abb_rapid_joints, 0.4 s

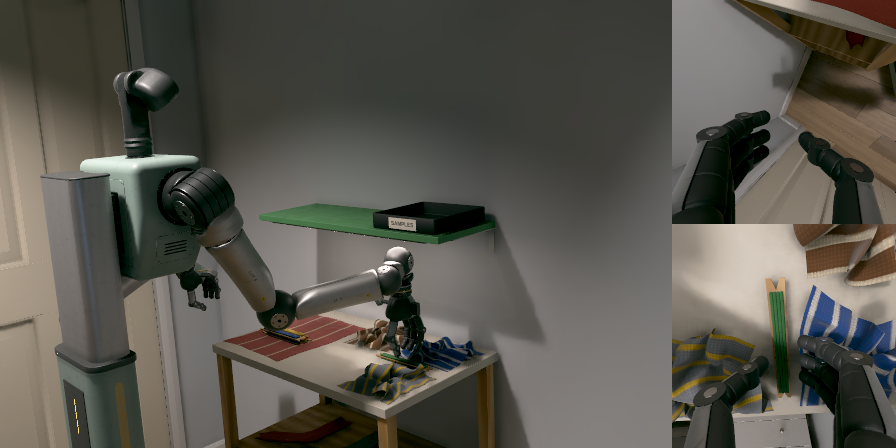R joints 26 -4 34 86 -50 -113 15, 556 -361 44, 2 0 -100, 100 4 2, 33, tips 0 -27 144, 23 24 146, 0 24 146, -23 24 146. L joints -27 -4 18 141 -22 -82 25, 389 324 94, 50 17 -85, -80 -28 -53, 32, tips 0 26 144, 23 -24 147, 0 -23 146, -23 -24 147. Torso joints 766. Base. Camera -725 -1553 701, 66 73 -18, 74 -67 -6
T_ROB_R: MoveAbsJ [26.4,-3.8,34.1,85.6,-49.9,-112.6,15.1], vmax, fine, tool0;
T_ROB_R: g_MoveTo 33.1;
T_ROB_R: Set_thumb [0.0,-26.7,144.4];
T_ROB_R: Set_index [23.0,24.1,146.2];
T_ROB_R: Set_middle [0.0,24.1,146.2];
T_ROB_R: Set_ring [-23.0,24.1,146.2];
T_ROB_L: MoveAbsJ [-26.8,-4.2,17.7,141.2,-21.9,-81.8,25.4], vmax, fine, tool0;
T_ROB_L: g_MoveTo 31.8;
T_ROB_L: Set_thumb [0.0,26.0,144.5];
T_ROB_L: Set_index [23.0,-24.5,147.1];
T_ROB_L: Set_middle [0.0,-23.5,146.4];
T_ROB_L: Set_ring [-23.0,-24.3,147.0];
Set_torso [766.2];
Set_base [0.0,0.0,0.0];

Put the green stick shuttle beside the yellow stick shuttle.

T_ROB_R: MoveAbsJ [25.2,-3.8,33.6,85.9,-49.7,-111.7,16.2], vmax, fine, tool0;
T_ROB_R: g_MoveTo 20.3;
T_ROB_R: Set_thumb [0.0,-14.8,141.2];
T_ROB_R: Set_index [23.0,18.1,145.1];
T_ROB_R: Set_middle [0.0,18.1,145.1];
T_ROB_R: Set_ring [-23.0,18.1,145.1];
T_ROB_L: Set_thumb [0.0,25.9,144.5];
T_ROB_L: Set_index [23.0,-24.6,147.1];
T_ROB_L: Set_middle [0.0,-23.0,146.3];
T_ROB_L: Set_ring [-23.0,-24.4,146.9];
